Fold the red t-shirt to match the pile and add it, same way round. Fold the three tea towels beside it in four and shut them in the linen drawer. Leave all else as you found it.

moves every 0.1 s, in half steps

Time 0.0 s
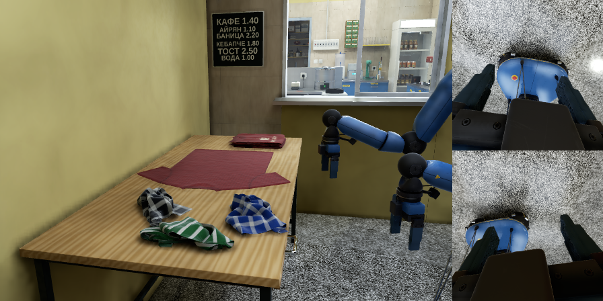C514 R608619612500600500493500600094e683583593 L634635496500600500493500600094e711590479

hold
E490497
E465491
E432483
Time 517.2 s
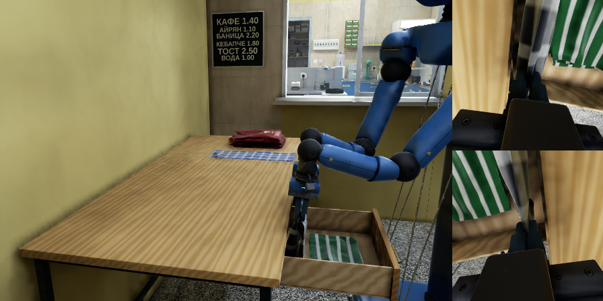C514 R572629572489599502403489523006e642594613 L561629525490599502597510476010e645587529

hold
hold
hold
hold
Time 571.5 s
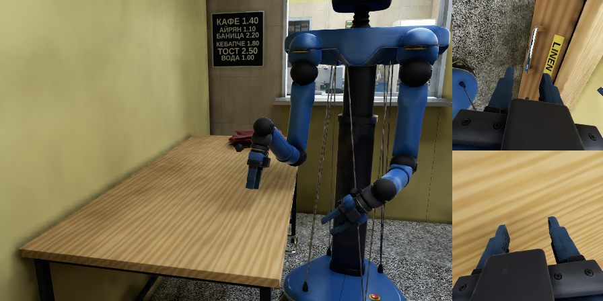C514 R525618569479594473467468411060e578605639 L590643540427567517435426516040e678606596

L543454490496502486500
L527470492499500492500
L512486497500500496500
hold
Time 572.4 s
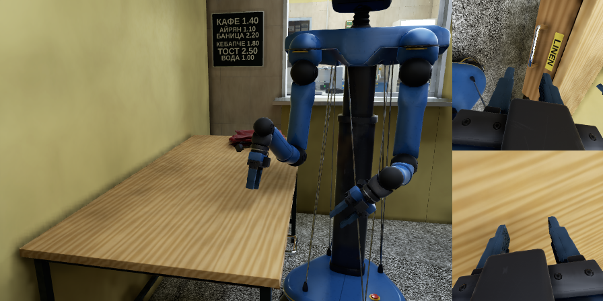C514 R525618569479594473467468411060e578605639 L595638539431571516431429517040e678606596

E432476
E401466
E375457
E356450
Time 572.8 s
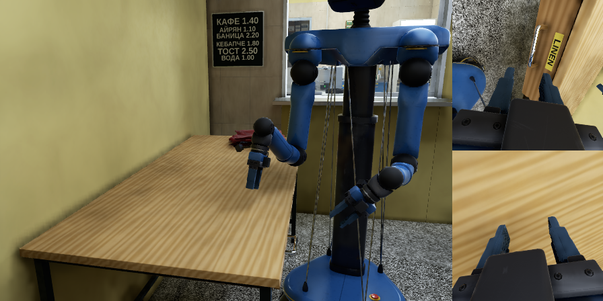C514 R525618569479594473467468411060e578605639 L595638539431571516431429517040e678606596

E345446
E343445
E350447
E366453
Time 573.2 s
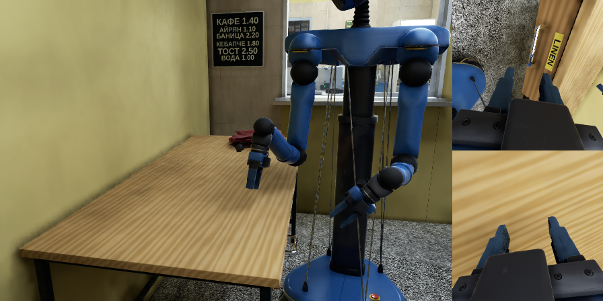C514 R525618569479594473467468411060e578605639 L595638539431571516431429517040e678606596

E390462
E420472
E453484
hold
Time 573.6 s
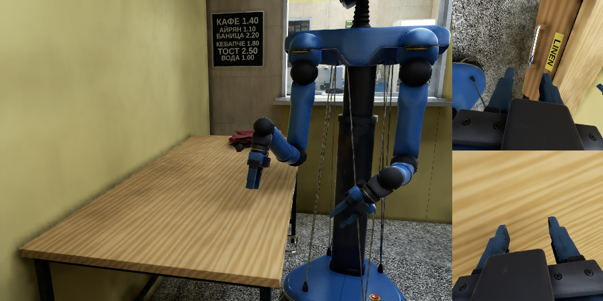C514 R525618569479594473467468411060e578605639 L595638539431571516431429517040e678606596

hold
hold
hold
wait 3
B498502496
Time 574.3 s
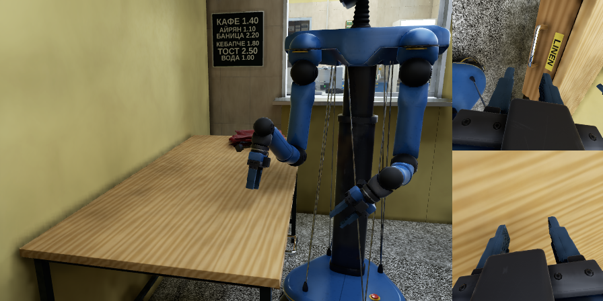C514 R525618569479594473467468411060e578605639 L595638539431571516431429517040e678606596

B495504489
B492508480
B489511472
B485514464
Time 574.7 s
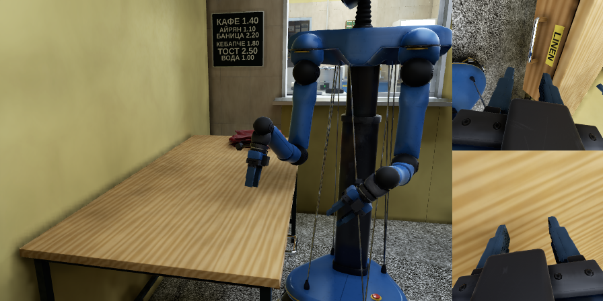C514 R525618577478594475462468413060e581605644 L593638544432571520432430520040e680606596

B482517457
B480520450
B478522444
B475524438
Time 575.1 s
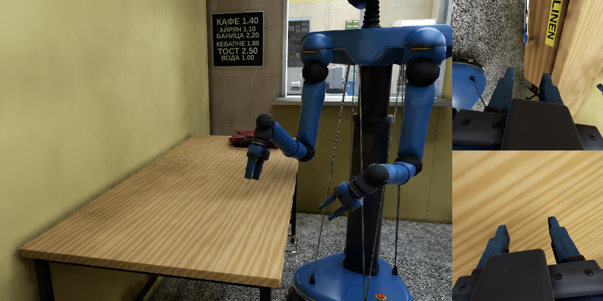C514 R527618600474594478450468420060e593605658 L590638557436571530436429530040e683606596

B473527433
B472529429
B471530425
B470531422
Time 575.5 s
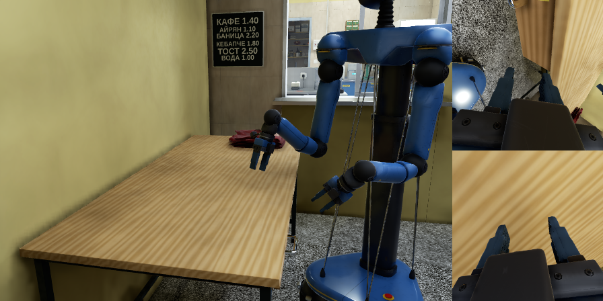C514 R536618633470594484433468433060e613605675 L588638577444571543444429544040e687606594

B469532421
B469533420
B469533419
B469533419
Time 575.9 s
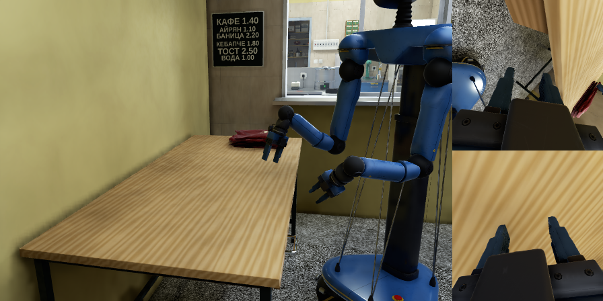C514 R555618666467594492419468451060e639605687 L591638599457571556457430556040e692606591

B469532421
B470531424
B471530426
B473528430
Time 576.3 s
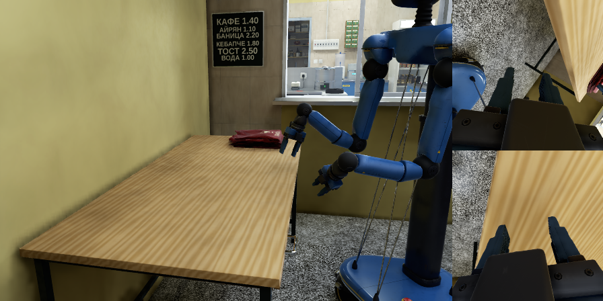C514 R580618692466594500410467472060e667605693 L599638618471571564471429565040e695606587

B475526435
B477523441
B478521446
B481518452
